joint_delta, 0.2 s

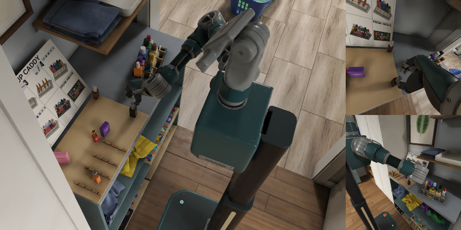R joints 48 58 -86 129 14 -88 122, 427 -172 121, 14 16 -98, 77 -63 0, 27, tips 14 26 124, 24 67 126, 6 68 125, -10 40 66, -21 39 59. Torso joints 867. Base. Camera 42 571 1321, 15 -52 -84, -93 -36 6

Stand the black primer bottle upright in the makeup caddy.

R492502496494489509504500t500500500i500500499m500500500r500499500l500500500 B500500500
